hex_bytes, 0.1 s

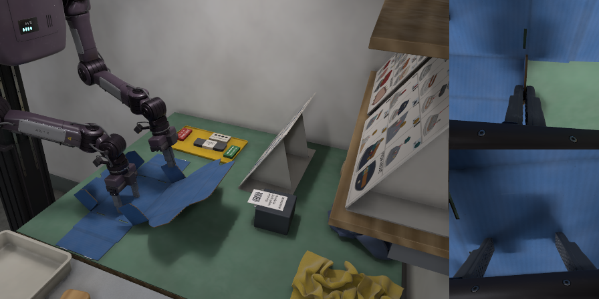R -294 806 1015, 16 99 -6, 36 0 93, 83. L -162 730 1143, 27 96 -11, 40 0 92, 3. Base. Camera 823, 2 50 86, 100 -4 0

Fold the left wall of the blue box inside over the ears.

8008008008008008003B489C7FD811808823802F84800800800
